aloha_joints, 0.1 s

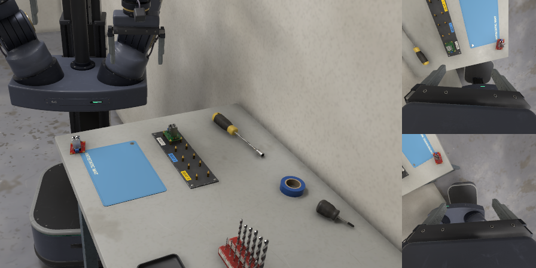R joints -21 7 13 88 -18 97 35, 356 -128 310, 0 0 -100, 0 -100 0, 110. L joints -15 17 1 82 -20 87 17, 456 195 247, 0 0 -100, 0 -100 0, 110. Torso joints 444. Base. Camera 1559 191 720, -83 14 -53, 13 99 7
[-0.259, 0.300, 0.009, 1.423, -0.341, 1.520, 0.303, 1.00, -0.375, 0.120, 0.234, 1.529, -0.315, 1.696, 0.602, 1.00, 0.444, 0.000, 0.000, 0.000]

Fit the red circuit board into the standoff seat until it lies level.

[-0.259, 0.298, 0.009, 1.425, -0.340, 1.519, 0.303, 1.00, -0.375, 0.120, 0.234, 1.529, -0.315, 1.696, 0.603, 1.00, 0.444, 0.001, 0.000, -0.007]
